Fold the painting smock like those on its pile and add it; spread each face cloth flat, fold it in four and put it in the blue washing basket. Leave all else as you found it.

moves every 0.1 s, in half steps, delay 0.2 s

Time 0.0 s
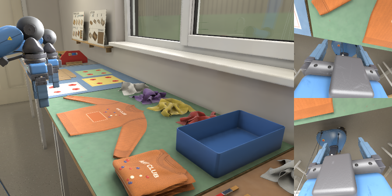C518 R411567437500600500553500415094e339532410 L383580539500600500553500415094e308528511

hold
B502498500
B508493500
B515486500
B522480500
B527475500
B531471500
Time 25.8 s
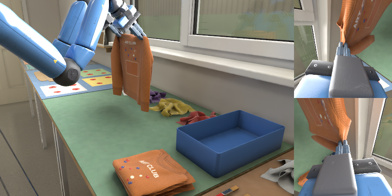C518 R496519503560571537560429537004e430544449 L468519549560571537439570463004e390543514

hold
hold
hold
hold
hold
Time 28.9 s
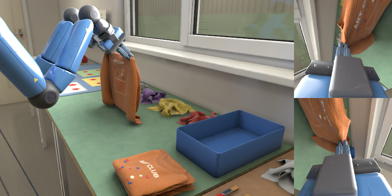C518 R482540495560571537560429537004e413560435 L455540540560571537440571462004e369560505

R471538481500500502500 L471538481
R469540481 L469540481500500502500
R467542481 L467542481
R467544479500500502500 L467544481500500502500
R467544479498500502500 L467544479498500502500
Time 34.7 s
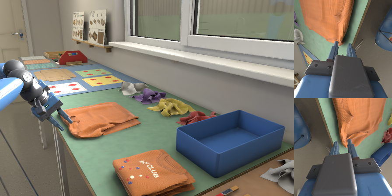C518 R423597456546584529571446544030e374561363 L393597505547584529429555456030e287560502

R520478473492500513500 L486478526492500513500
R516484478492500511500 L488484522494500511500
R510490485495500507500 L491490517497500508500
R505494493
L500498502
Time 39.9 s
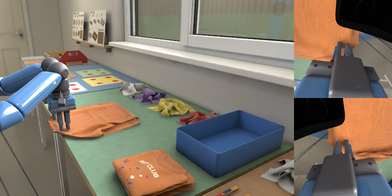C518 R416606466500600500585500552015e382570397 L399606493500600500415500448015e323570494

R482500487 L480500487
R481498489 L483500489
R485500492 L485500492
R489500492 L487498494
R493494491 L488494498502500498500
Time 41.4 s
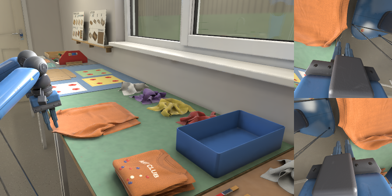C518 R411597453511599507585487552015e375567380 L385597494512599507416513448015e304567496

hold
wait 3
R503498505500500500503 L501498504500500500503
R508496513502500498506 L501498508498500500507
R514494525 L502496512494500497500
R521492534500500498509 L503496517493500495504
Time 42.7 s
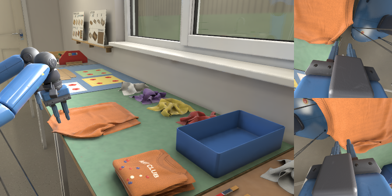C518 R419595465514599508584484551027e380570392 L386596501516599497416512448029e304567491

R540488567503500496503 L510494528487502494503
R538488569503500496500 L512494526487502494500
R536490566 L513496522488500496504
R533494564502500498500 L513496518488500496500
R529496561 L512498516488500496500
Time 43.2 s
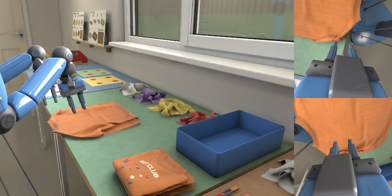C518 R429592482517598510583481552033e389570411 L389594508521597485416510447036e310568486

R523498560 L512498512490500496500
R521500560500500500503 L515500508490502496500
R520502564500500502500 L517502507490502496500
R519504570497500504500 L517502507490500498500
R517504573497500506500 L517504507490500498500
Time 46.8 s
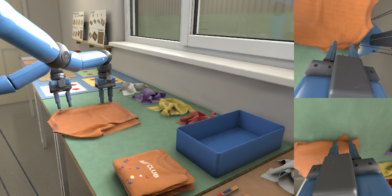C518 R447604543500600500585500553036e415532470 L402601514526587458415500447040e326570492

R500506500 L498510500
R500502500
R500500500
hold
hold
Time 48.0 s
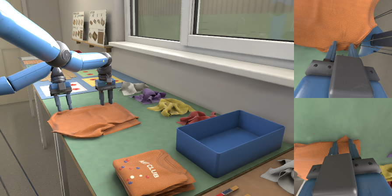C518 R447607543500600500585500553036e415531471 L402605514526587458415500447040e325570492

R496502497 L504502501
R496502497500500500490 L504502501500500500490
R496502497500500500490 L504502501
R495502495500500500490 L506500503500500500490
R495502495500500500490 L506500503500500500490
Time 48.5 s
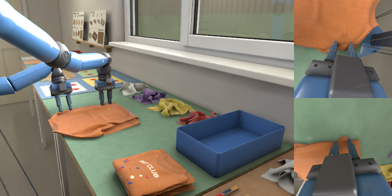C518 R447607542500600500585500553026e415532471 L403605514526587458415500447031e325570492

R494504497500500500490 L504502501500500500490
R496504497 L504502501500500500492
R497504495500500500495 L506502503500500500492
R495504495 L506502503
R495504495 L504502501500500500495
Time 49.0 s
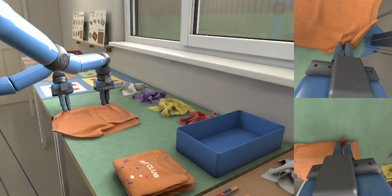C518 R445607542500600501585499553007e414534469 L404605515526587458415500447008e326570493

R495504495 L506504501
hold
hold
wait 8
R500500498500500502500 L502500498502500500500
R501496496501502504500 L502494498504500501500
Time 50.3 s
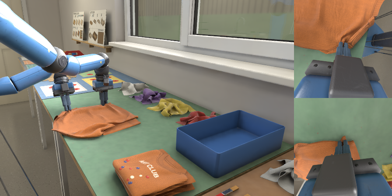C518 R444607541501600501585499553006e413536468 L405606515526587458415500448005e327570494

R503490496505502505500 L501488496506498501500
R503482496509500505495 L501482494508498499500
R503478494511500508500 L501478492510498500500
R503478492511500508500 L501476492512498502500
R505480493511500508500 L501478492514498502500
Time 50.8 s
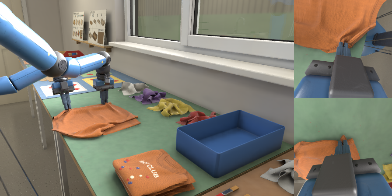C518 R445604540496600506585500552006e413539465 L406603514526589463415503447005e326570493

R505484493513500508500 L503482492514498500500
R505486493513500508500 L504486490514498500500
R506488489513500510500 L504488488516498502500
R506488487515500510500 L506490487518498501500
R508490485517500509500 L508490485518498501500
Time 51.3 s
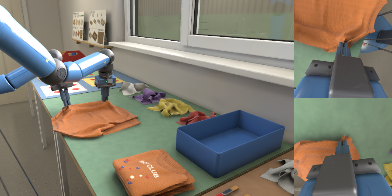C518 R446600538489598517585501552004e415545458 L407598512526594476416509446005e325570492

R511492483517500511500 L509490483520498501500
R513492482517500511500 L509492481522498501500
R511492481517500511500 L511494480522498501500
R511494481517500511500 L511494480522498501500
R511496483515500510500 L511494481520496501500
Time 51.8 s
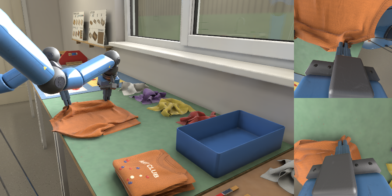C518 R449597533479592532585501553004e416551450 L409595508525597495417518447005e323570493

R508498485513500508500 L509498483518496503500
R508500485513500508500 L508502485517498505500
R510502485515500508500 L508502485517498505500
R509506483515500508500 L511504483515498504500
R509508483513500508500 L511508483515498506500
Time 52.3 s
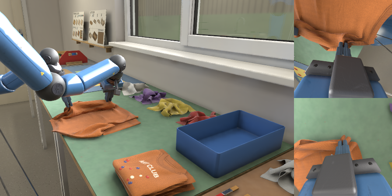C518 R452596529471585544585501553004e417555442 L412595503522597514418526449005e326570494

R511510483513500508500 L511510483517498507500
R510510485513500508500 L509512483517498507500
R508510485513502508500 L508512485515498504500
R508510487511502506500 L508512485514498504500
R506512489509500505500 L506510487512498504500
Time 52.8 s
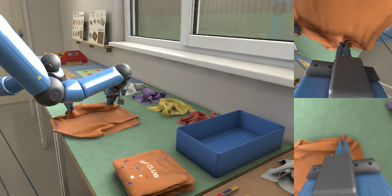C518 R454599525465576555585501553004e418557436 L415597498516594530417529452004e331570494

R505510491507498505500 L506508489510500504500
R505506493506500503500 L505506493508500503500
R503502496 L503506496
R500502498502500500500
hold
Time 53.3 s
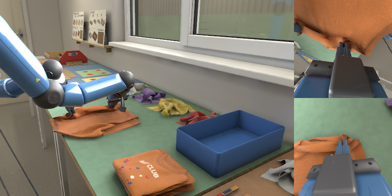C518 R456601522462570561585501553004e419558433 L416600495512591539417531454004e335570492

hold
hold
R502500500500500500510 L498500500502500500510
R504500501500500500516 L496500499502500500516
R504500503 L494500501
R504500503500500500526 L491500503500500500526
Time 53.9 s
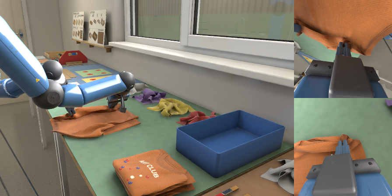C518 R456602522462569561585501553004e419558433 L416600495512591539417531454004e335570492

R504500503 L492500501
R504500503 L494500501
hold
L498500500
R501496496498500500500 L498496500498500498500
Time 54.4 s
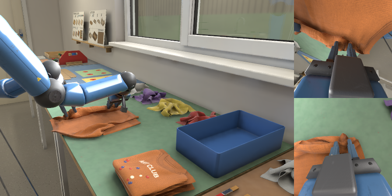C518 R457602523462569561585501553030e420557434 L414600496512591540417531454030e334570493

R501494494 L496488499497500495500
R504490490497500495500 L494480499495502493500
R504486486497502495500 L490476498494502489500
R505482483495502493500 L488472500492502489500
R507480481495500493500 L490472502490504488500
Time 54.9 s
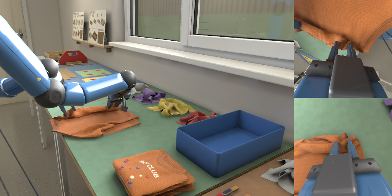C518 R458600521463571560585500553030e420558433 L414598495515592537417533454030e332570493

R507480479495500493500 L491476505490504488500
R505482479493502493500 L491482505490502488500
R505484481493502491500 L490488513487502492500
R505484483493502491500 L487492520487504492500
R503486480493502491500 L481494531485504494500
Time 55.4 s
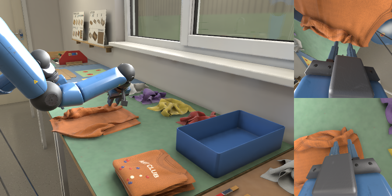C518 R460595516468576557586498551030e418559431 L411591496527592528420537453030e324570495

R501486480493502491500 L475494543483502493500
R501488478492502489500 L472494550483502493500
R501488478490502486500 L469494554483504493500
R499490478490502486500 L469496554483504493500
R499490478492502485500 L470498552483504493500
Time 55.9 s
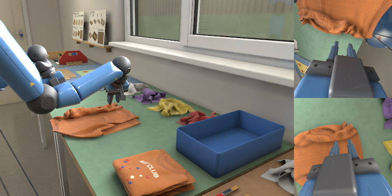C518 R461592510477582552586492550030e415561429 L405589506533593513421535449030e314569493

R501490480492502487500 L474496549486502496500
R501492482494502489500 L477496543488502496500
R500494488495502491500 L483498532492502497500
R499496492497502495500 L489500520496500499500
R499498496498500498500
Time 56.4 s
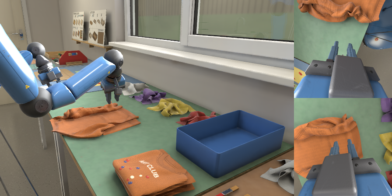C518 R461589504490588546586485549030e411563427 L397588520539592497421531447030e312569485

hold
L500500500500500500500
hold
hold
R504500499498500500500 L506500503498500500500
R507500495496500499500 L513500506496500501500
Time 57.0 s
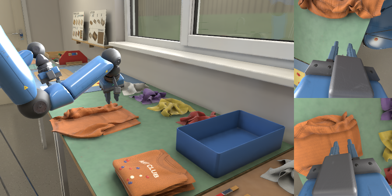C518 R460588503492589544586483549030e410564426 L396588522539592495421531447030e313569484

R512502490494500499500 L525500510494502501500
R517504484490500498503 L534500513490502500503
R521504481488500498500 L544500519488502500500
R526504478486500496500 L551502520486502500500
R528506474485500496500 L557502521484504499500
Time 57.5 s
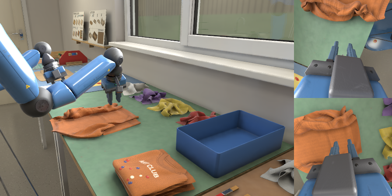C518 R464589501493592539586486550030e412563427 L402589525539591488421527446030e320570488

R531506472484500498500 L561500524482504499500
R531506472484502498500 L563502526482504499500
R531508472483502495500 L565502524482504499500
R531508472483500495500 L565502522482504499500
R530508474484500498500 L563502522482504501503
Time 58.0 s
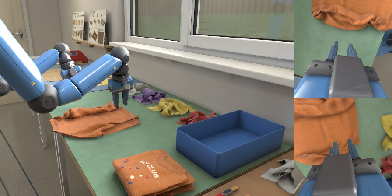C518 R472591493496597525586490551033e416561429 L419589532538588472419518445033e337570501

R528508476484500498500 L558502519482502501500
R524510477486500498503 L554502517484502499500
R519510481488500498500 L547504511488502500500
R516508486490500496500 L539504508490502500500
R514510490492500497500 L534504503492502501500
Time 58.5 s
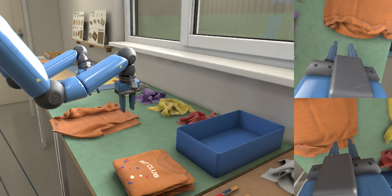C518 R479594487498599511585496552034e420558432 L436590537536582456417508445036e353565514

R511512492494500499500 L530506501492502501500
R509514493494500499500 L527510498492502501500
R509516493494500499500 L527512496494502501500
R509516495496500499500 L525512496494502501500
R507516495496500499500 L523512494494500501500
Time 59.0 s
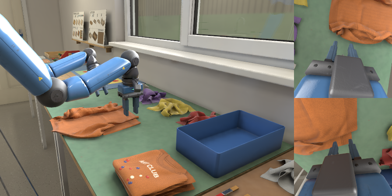C518 R483597484500600504585498552036e422557433 L444593537534579449415502447036e361560519

R505516495496500499500 L519512493496500499500
R505516497496500499500 L514514490498500500500
R504514499 L512514488
R502512498 L510516485
R500512498 L510518485
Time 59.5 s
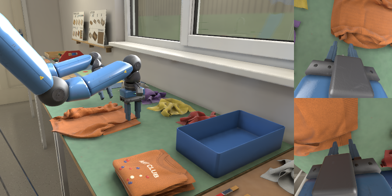C518 R485602483500600500585500552036e423556433 L450597535534577445415499447036e365558521

R498512500 L509518483
R500508500 L508518485
R500506500 L508516487
R500506500 L505510491
L503508494
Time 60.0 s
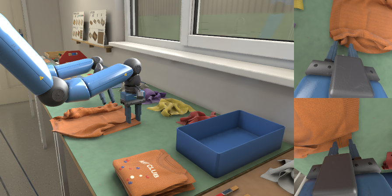C518 R485605483500600500585500552036e423556433 L453602531533577445415499447036e366558519

hold
L500500498
hold
hold
hold
R498502500 L502500498500500500494
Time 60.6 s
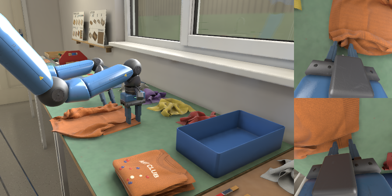C518 R485606483500600500585500552036e423556433 L454603530534577445415500447036e366558519

L503502496500500500486
R496502499 L503502496
R494502499 L500500498500500500479
R494504499
R496504499 L500498500500500500494
R496502497500500500497
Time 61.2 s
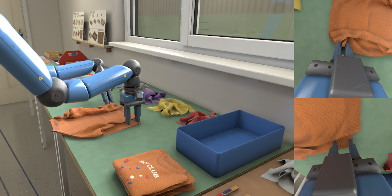C518 R484606483500600500585500552036e422557433 L454604529534577445415500447015e367558519

R498502498500500500509
hold
hold
L500500500500500500495
hold
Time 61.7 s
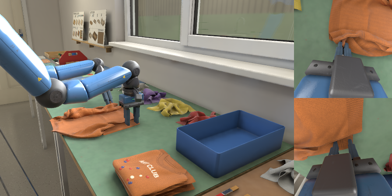C518 R484607482500600500585500552033e422557432 L454603529533577445415499447008e367558519

hold
hold
hold
hold
hold
